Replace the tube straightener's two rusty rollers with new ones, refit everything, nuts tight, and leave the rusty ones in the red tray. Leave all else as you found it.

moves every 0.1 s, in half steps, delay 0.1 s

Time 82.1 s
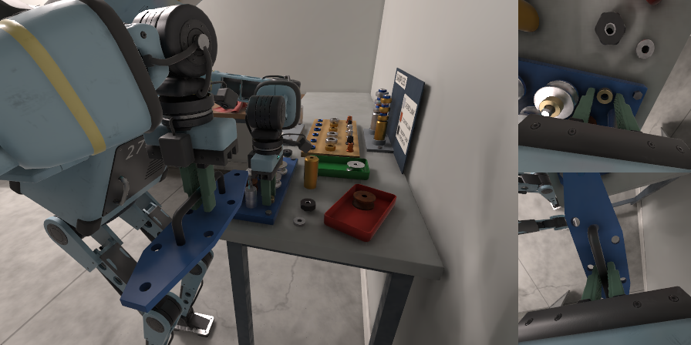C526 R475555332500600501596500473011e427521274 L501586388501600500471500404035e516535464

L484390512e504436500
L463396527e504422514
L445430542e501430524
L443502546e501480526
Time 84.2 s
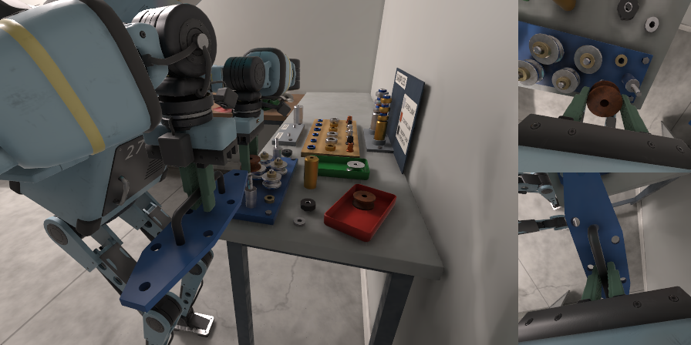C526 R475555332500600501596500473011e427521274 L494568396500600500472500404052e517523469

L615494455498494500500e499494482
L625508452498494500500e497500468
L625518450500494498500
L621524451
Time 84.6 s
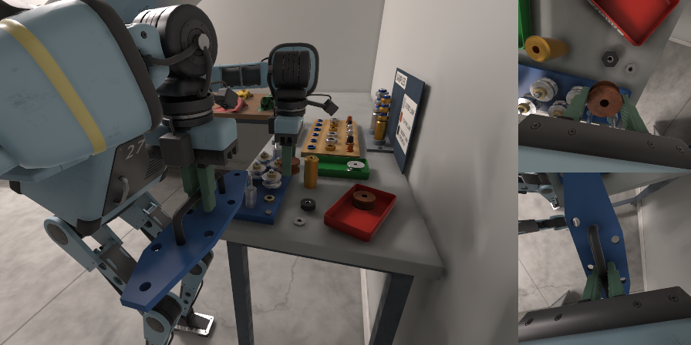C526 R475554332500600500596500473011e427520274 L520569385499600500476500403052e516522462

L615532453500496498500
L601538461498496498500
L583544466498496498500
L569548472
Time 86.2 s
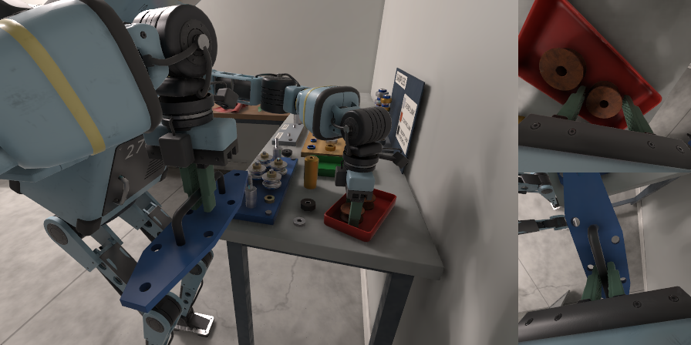C526 R475555331500600501596500473011e427521274 L548593373500600500480500402062e510533440

L500486502
L500466502
L500446504500498500500
L502432510500496500500
L513440538500488500500
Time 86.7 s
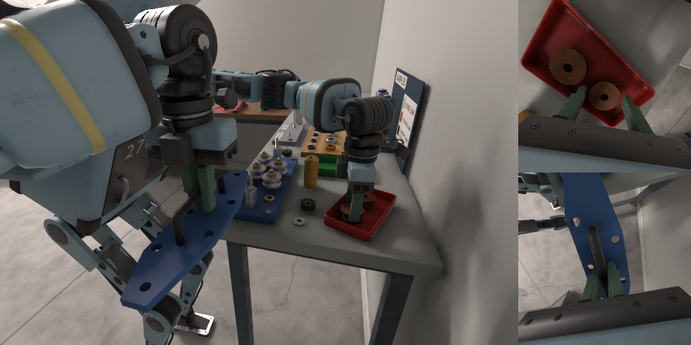C526 R475555331500600501596500473011e427521274 L548585374500600500481500402062e511528442

L526464581500478500500
L539486613500472500500
L544500627500470500500
L544510629500470500500
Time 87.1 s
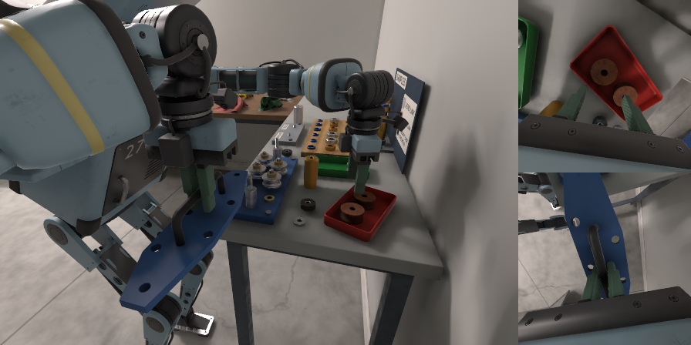C526 R475555332500600501596500473011e427521274 L555578392501600500498500400062e516526463

L542516627500468500500
L542516625500468500500
L540518623500470502500
L533516601500476502500
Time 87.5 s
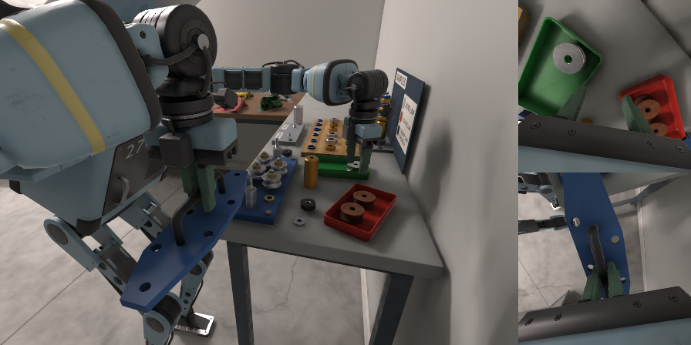C526 R475555332500600501596500473011e427521274 L564581420501600500521500402062e516528483

L524512569500484500500
L513506536500490498500
L504502514
hold
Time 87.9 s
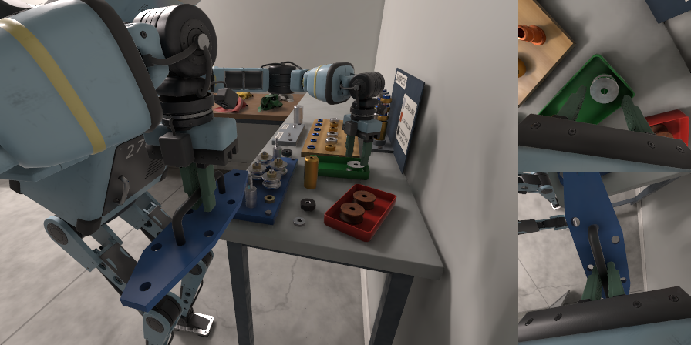C526 R475555332500600501596500473011e427521274 L569584433500600500532499405062e515529490

hold
L504516500500506500500
L506534500500510502500
L502542500502512502500
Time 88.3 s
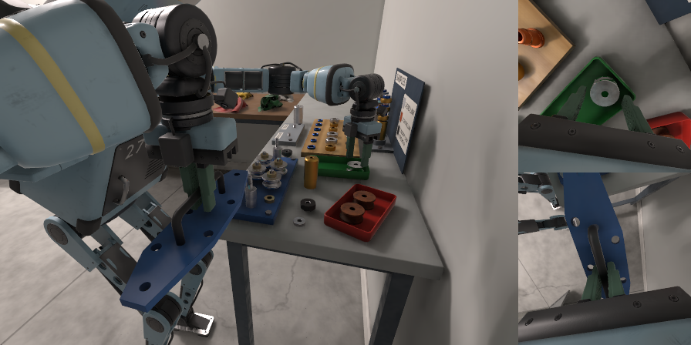C526 R475555332500600501596500473011e427521274 L570587433500600500529500404062e515531489

L500538500502512500500
L500522500
L498508500
hold
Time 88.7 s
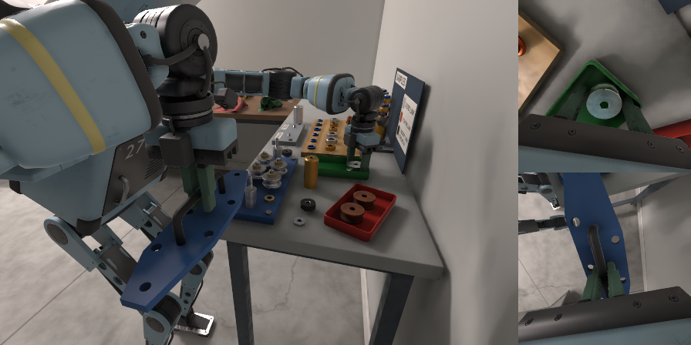C526 R475555332500600501596500473011e427521274 L570593433500600501524501403062e515533488

L500500500500500500479
hold
hold
hold
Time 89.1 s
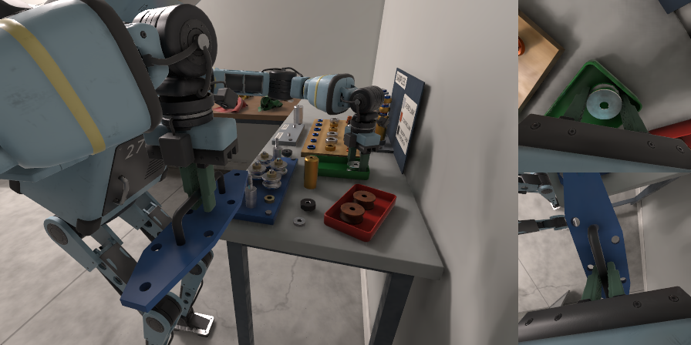C526 R475555332500600501596500473011e427521274 L570593433500600501524501403050e515533487

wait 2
L498478502
L498452502500502500500
L492420496498504500500
L476402489498508500500
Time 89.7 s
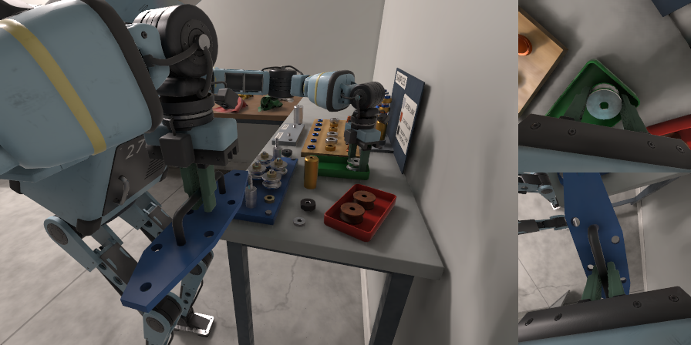C526 R475555332500600501596500473011e427521274 L570588433500600501523501403050e516531488

L443410476500514500500
L409434463500518500500
L391458455500520500500
L385472451500520502500e498486508
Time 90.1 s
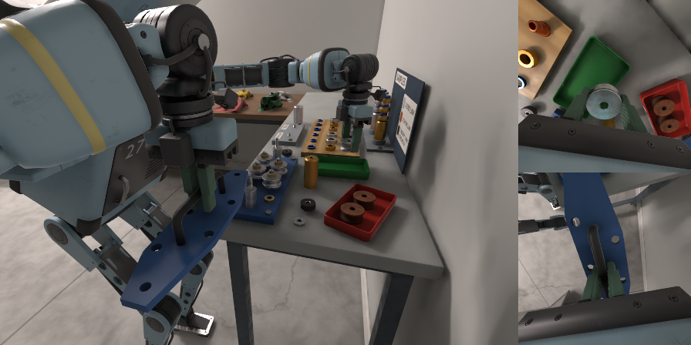C526 R475555332500600501596500473011e427521274 L555570427500600500512500401050e515523493

L381486451500520502500e500488500
L379492451500520502500
L379496451500520502500
L381500449500520500500
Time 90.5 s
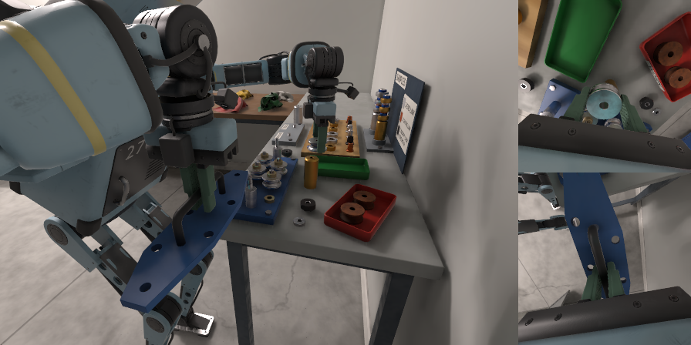C526 R475555332500600501596500473011e427521274 L530567416500600500497500400050e515522491

L379506449500522500500
L379508451500520502500
L383512453500520502500
L391514455500520502500e504500434
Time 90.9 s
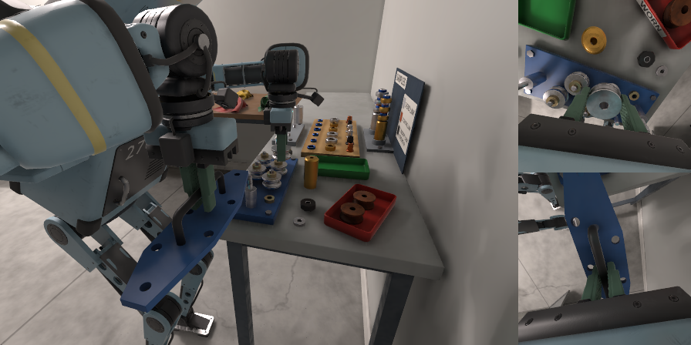C526 R475555332500600501596500473011e427521274 L504568405500600501481501402050e517523479

L415514466500514502500
L445512476498508500500
L474508489498504500500
hold
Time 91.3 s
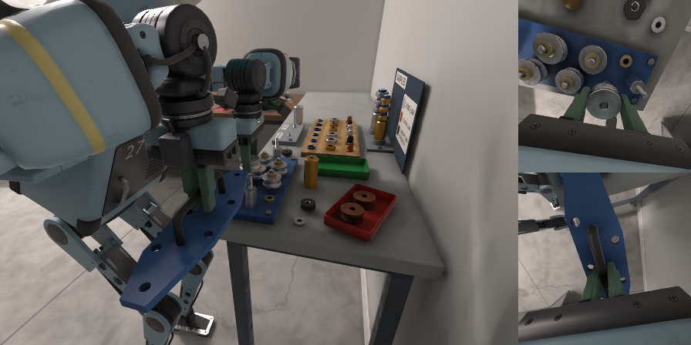C526 R475555331500600501596500473011e427521274 L488572399500600500472500404050e517523470

hold
hold
L500514500
L500532500
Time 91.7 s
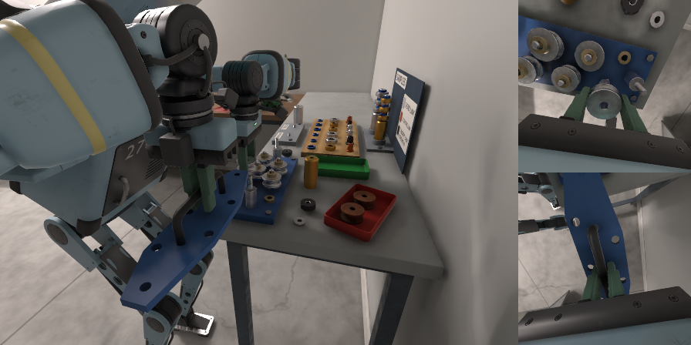C526 R475555332500600501596500473011e427521274 L488573398500600500472500404050e517524470

L500546500
L500550500
L498546500
L498536502
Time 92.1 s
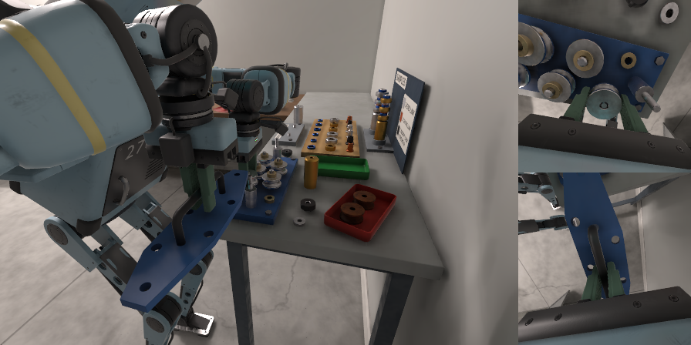C526 R475555332500600501596500473011e427521274 L488584398500600500472500404050e517531470

L500520502
hold
hold
L500502500500500500512
hold
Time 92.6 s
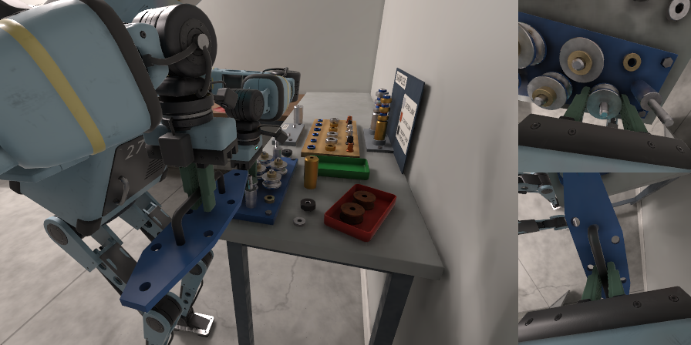C526 R475555332500600501596500473011e427521274 L488586398500600500472500404050e517532470

hold
hold
L498488502
L498470502
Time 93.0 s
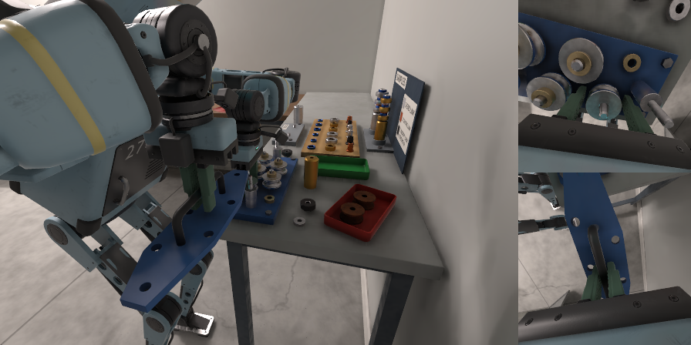C526 R475555332500600501596500473011e427521274 L488586398500600500472500404062e517532470

L502440498
L506406494500496500500
L523404481500492500474e498440484
L549434461500488500500e497458474
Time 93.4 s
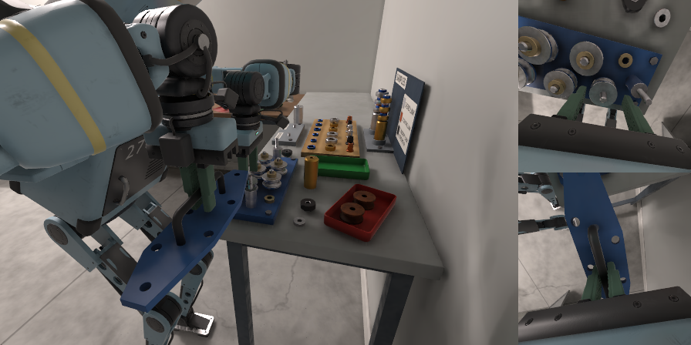C526 R475555332500600501596500473011e427521274 L490571397500600500474500403061e517522469

L557490454500484500500e497490470
L547554461500484500500
L531582477500486500500
L512572492500490500500
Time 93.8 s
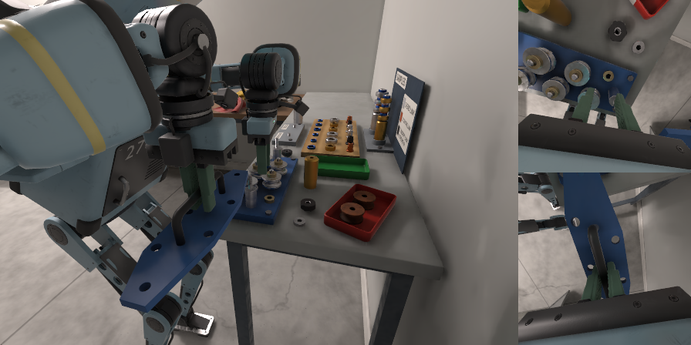C526 R475555331500600501596500473011e427521274 L500573388499600501485501401036e516525464

L502544500500494500500
L500518500
L500504500
hold
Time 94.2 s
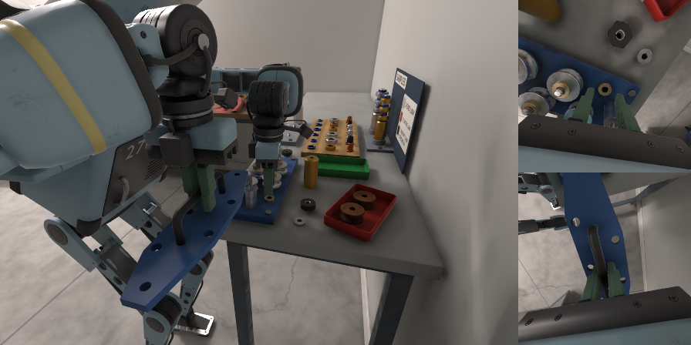C526 R475555332500600501596500473011e427521274 L501581388499600500489500401036e516528463

hold
L498514502500500498500
L498530502
L498536502498500498500
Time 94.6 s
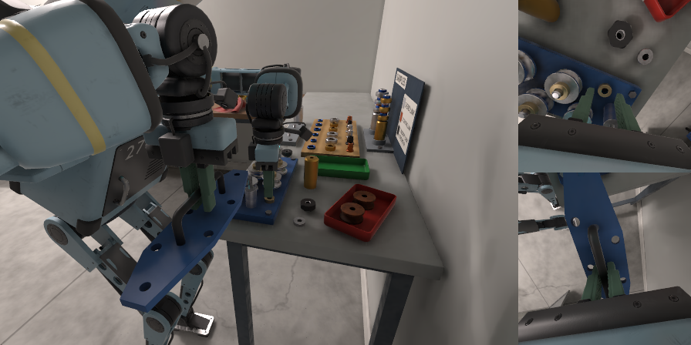C526 R475555332500600501596500473011e427521274 L501585388500600501488501401036e516530463

L500532500
L500520500
hold
hold
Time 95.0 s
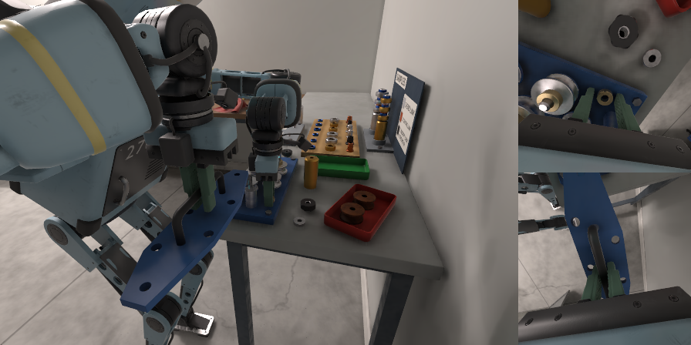C526 R475555332500600501596500473011e427521274 L501589388501600500488500401036e516533464

L500498502500498500478
hold
L498498502500500500500
L498500500
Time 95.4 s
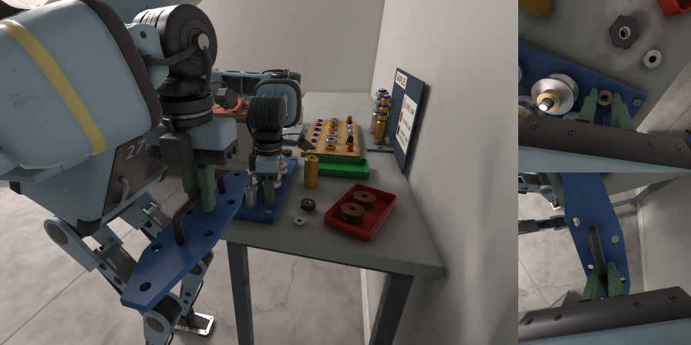C526 R475555332500600501596500473011e427521274 L501589388501600500489500401024e516532464

hold
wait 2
L500484502
L496464504500504500500
L484438514500510500500
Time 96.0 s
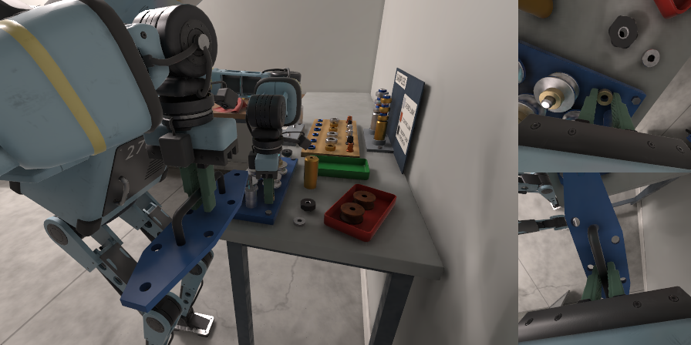C526 R475555332500600501596500473011e427521274 L501586388501600500488500401024e516531464

L467422525500516500500
L449428541500518500500
L439452550500518500500
L453484541500512500500
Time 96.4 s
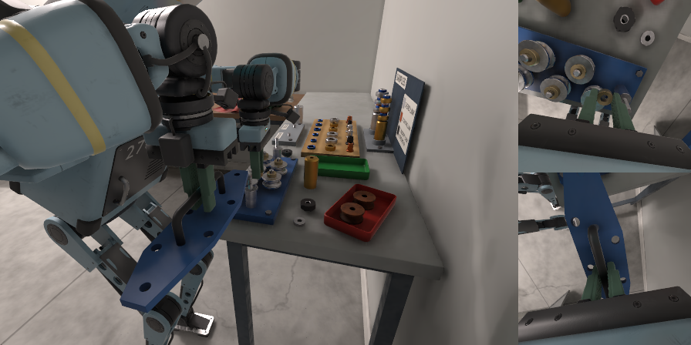C526 R475555331500600501596500473011e427521274 L493572394501600499477500403024e517525467

L471508523502508502500
L488512510
L496506502
hold
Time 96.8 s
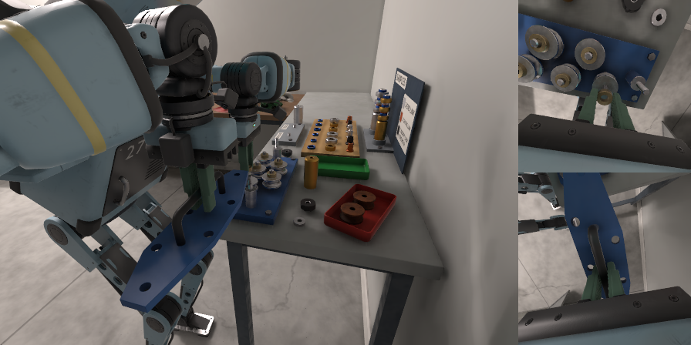C526 R475555331500600501596500473011e427521274 L487573399500600500472500404024e517524470

hold
L500514500
L500528498e500508500
L500534500
L500530500
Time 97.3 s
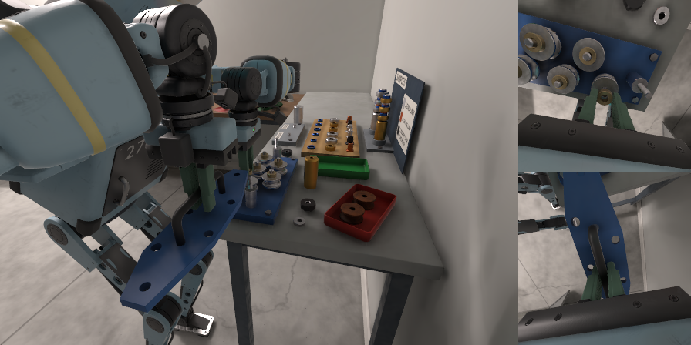C526 R475555332500600501596500473011e427521274 L487577398500600500472500404024e517526470

L498520502
hold
hold
L500500500500500500512
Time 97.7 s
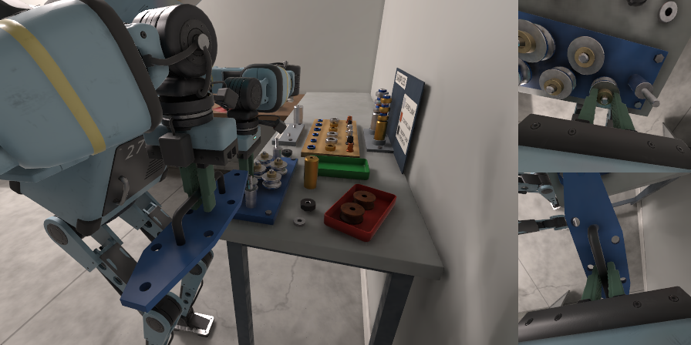C526 R475555332500600501596500473011e427521274 L487580399500600500472500404024e517528470

hold
hold
hold
L500490502
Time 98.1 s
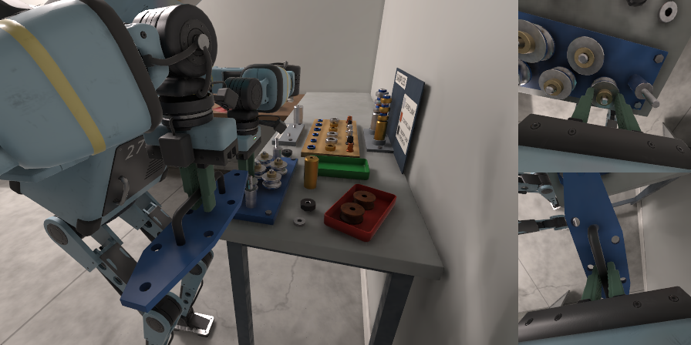C526 R475555332500600501596500473011e427521274 L487580398500600500472500404036e517528470

L500472502
R502492508 L505458520498496500506
R505492522 L513452552500490500500
R513492548 L523456589500486500500
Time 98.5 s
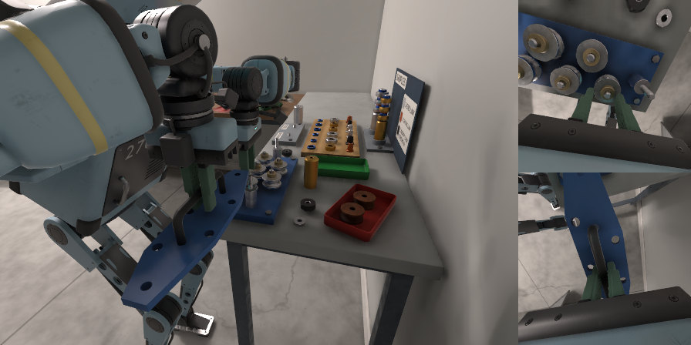C526 R476555333500600501596500473011e429521275 L489572403500600500475500403042e517524476

R520494577 L533464611500482500500
R527496601e595482553 L537472623500482500500
R533496619e608478571 L536478627500482500500
R536494629e612486585 L536486627500480500500e442496640
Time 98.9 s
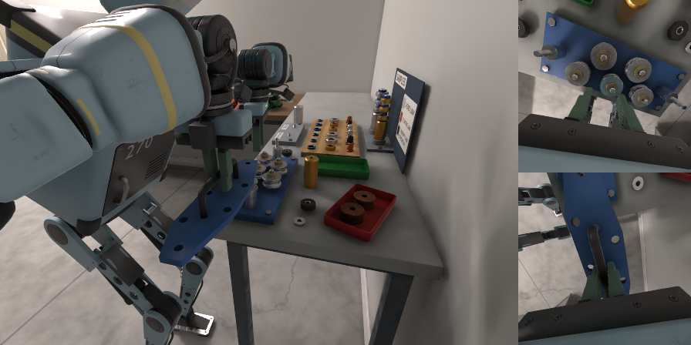C526 R481556353500600500596500473011e448518285 L497566429500600499489499401042e511522505

R534496631502498500500e605490597 L536494627502480500500e428498634
R534496631e593488605 L536500627502480500500
R536496629e581488608 L536510627502480500500
R536496629e571486618 L534522625500480500500
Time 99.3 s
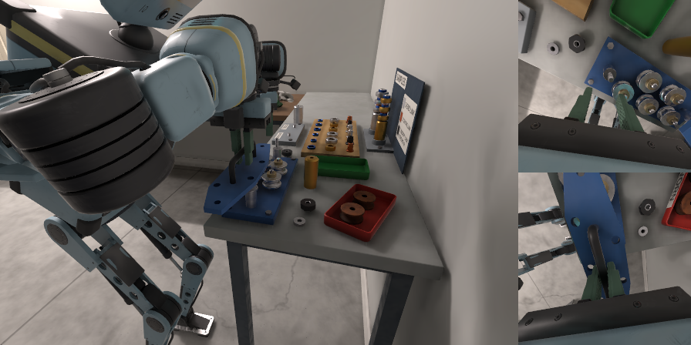C526 R489557382500600500596500473011e469517308 L505566457500600499504499400042e493523533

R536496629e559484622 L535534621500480500500
R533496623e545488615 L531552611502482500500
R529496607e531492603 L527572591502482500500
R524494581 L518574561500484498500
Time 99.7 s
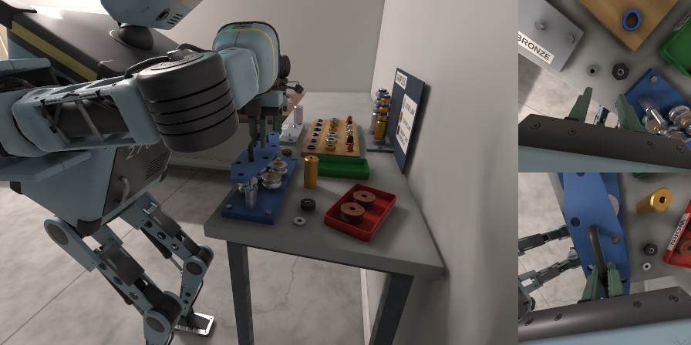C526 R496558409500600500596500474011e480515333 L512577480500600499518499402042e473526547

R516492552 L509560530500488498500
R509490526 L502536508
R504490506500500500500 L498516500
hold
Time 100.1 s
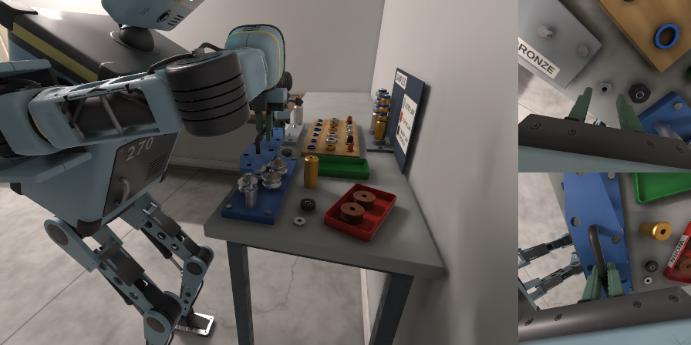C526 R498559416501600500596500474011e481515341 L513586484500600499523499403042e470528549

hold
L500498500
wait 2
R500490498 L500498498
hold
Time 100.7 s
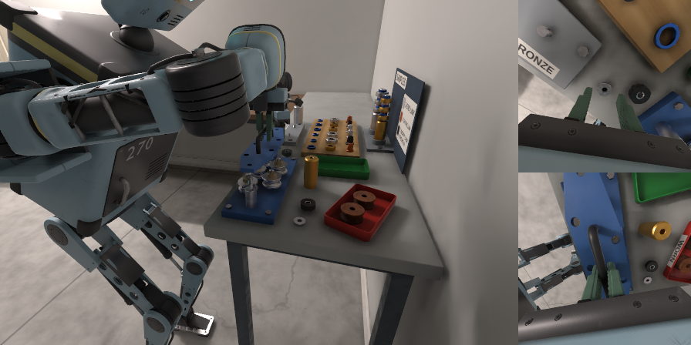C526 R498559416500600500596500474011e481515341 L513586484500600499523499403042e470528549

hold
hold
R498506500
R496520502
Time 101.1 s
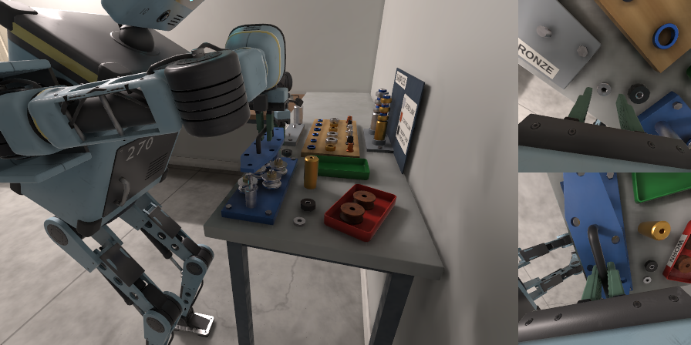C526 R499560416501600500596500474011e481516340 L513586484500600499523499403042e470528549

R496524500e500510496
R498522500e500512496
R500524500e500514496
R498528500e500514496
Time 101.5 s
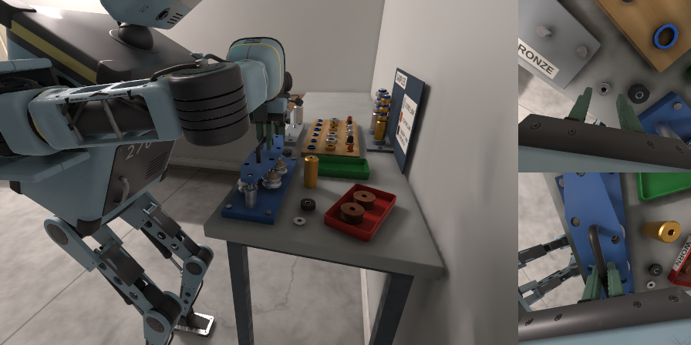C526 R498567416500600500596500474011e482520340 L513586484500600499523499403042e470527549

R500522500e500508498
R498516500e500510498
R498504500e500506498
Re500498500
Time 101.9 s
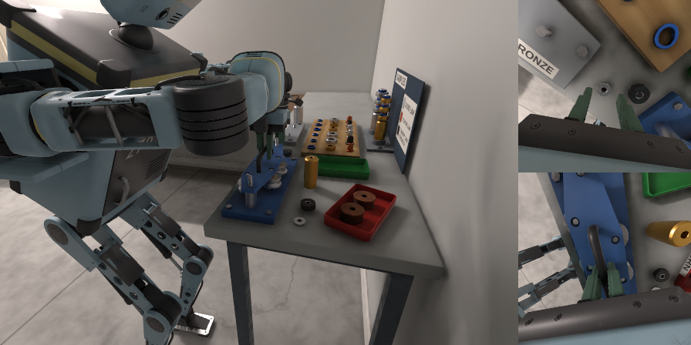C526 R498572416500600500596500474011e482522340 L513586484500600499523499403042e470527549

hold
hold
R498504500500500500516
hold
hold
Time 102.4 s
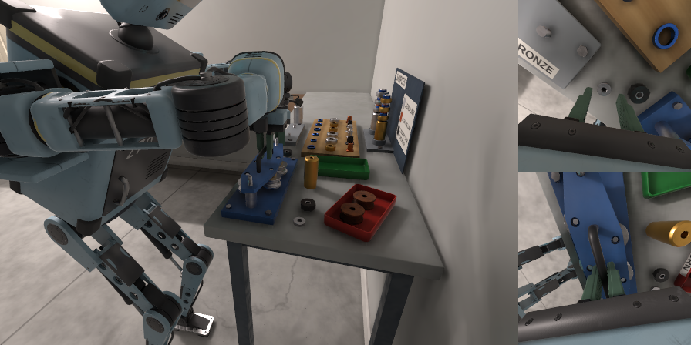C526 R498572416500600501596500474021e482522340 L513586484500600499523499403042e470527549

hold
R500496500
R500480500
R502458500
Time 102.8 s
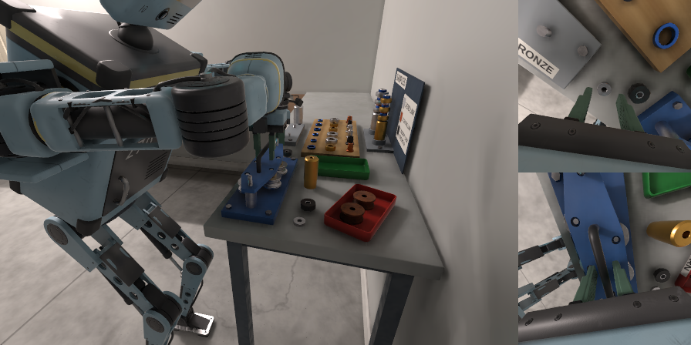C526 R498571416500600500596500474027e482522340 L513586484500600499523499403042e470527549

R502438498e498464502
R504428490500494500514e494456492
R517450458500482500500
R532486423500472500500
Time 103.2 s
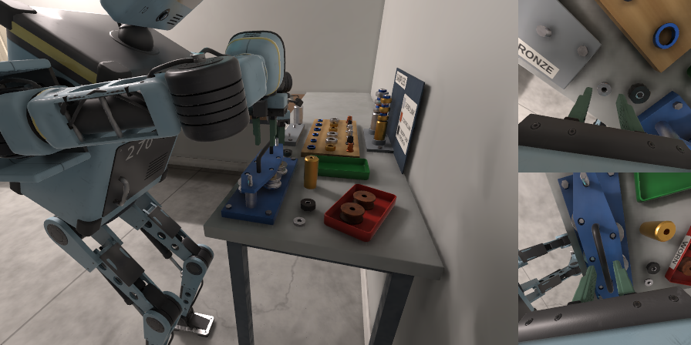C526 R499558414501600501597499477041e481514337 L513586484500600499523499403042e470527549

R543520395500464500500
R547542387500458500500 L500500498
R545560387498456500500
R543570393498456498500e472536431
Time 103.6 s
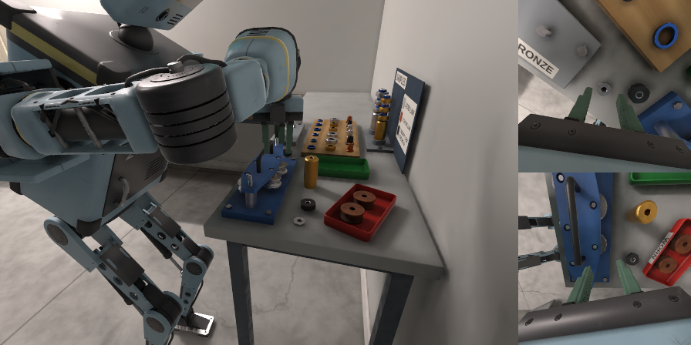C526 R507562395500600501600500501041e478519324 L513586484500600499523499403042e470528549

R539582405498456498500e472538441
R530586421498460500500e475542455
R517574450498470500500e485538476
R509550478500480498500e492524490
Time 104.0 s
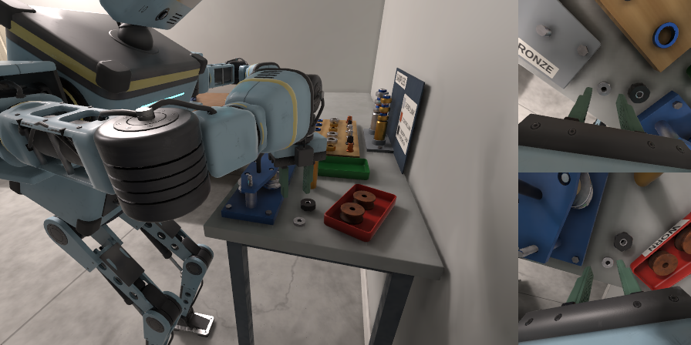C526 R516581373499600500594501535041e471530310 L513586484500600499523499403042e470527549

R504528494500490498500
hold
hold
hold
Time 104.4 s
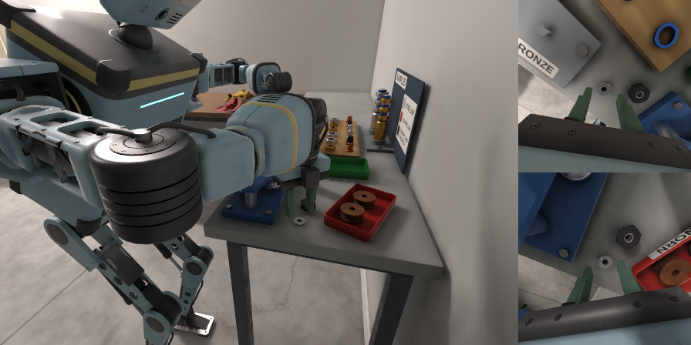C526 R517586372500600500591500541041e470532309 L513586484500600499523499403042e470527549

hold
hold
R500500502
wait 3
R502514500500504500500 L500516500
R502530500498508500500 L502532502502498500500
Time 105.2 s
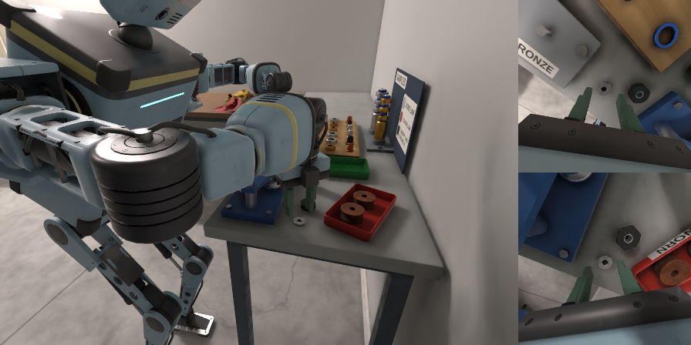C526 R517586372500600500591500541041e471533309 L513587484501600499523499403042e470527549

R500536498498510502500 L502540502
R500532498500510502500 L500536502
R500520500500508500500 L498522502
L500506500
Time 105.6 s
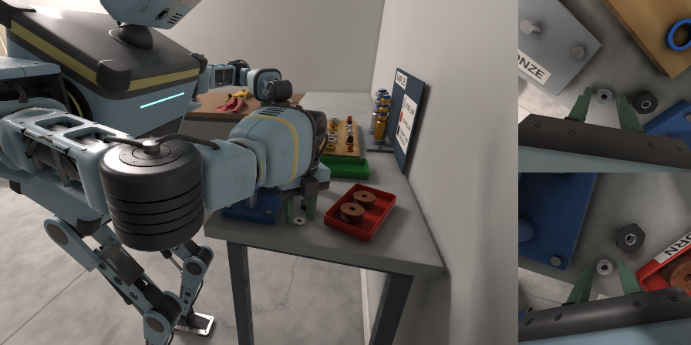C526 R517593372499600500594501534041e471536310 L513594484500600500524500403042e471529548

hold
R500500500500498500475 L500502500500500502474
hold
R500500500500500500500 L500502500500500500500
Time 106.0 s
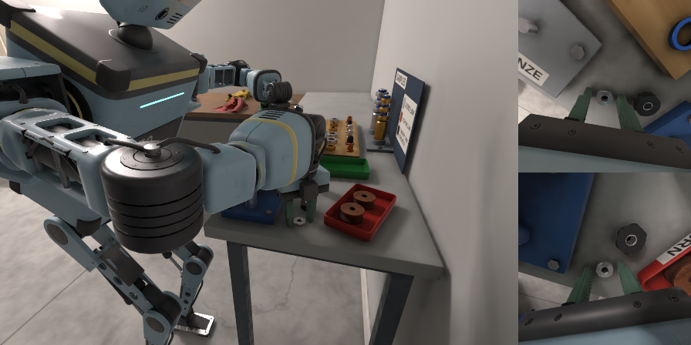C526 R517593372500600500594500534029e470536310 L513594484500600500524500403031e471529548

hold
hold
hold
R500482500500496500500 L498482498500494500500
R496462504500488500500 L498460492500486500500
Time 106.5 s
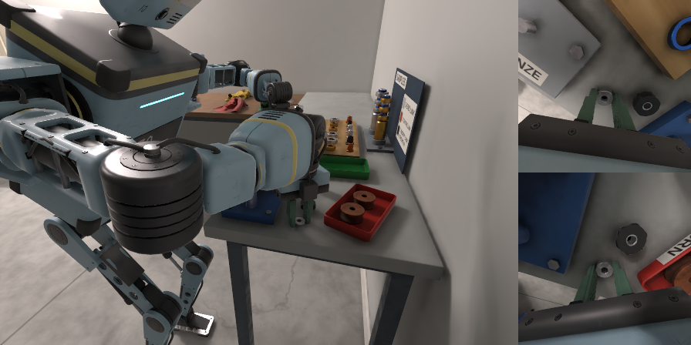C526 R517593372500600500594501534026e471536310 L513594484500600500525500403026e471529548

R476434511500468500500 L497432464500466500500
R451414521500448500500e498452490 L494412432500446500500
R433408530502438500500e496448490 L491408410500436500500e577484450
R419414536502436500500 L489416398500434500500e590476435
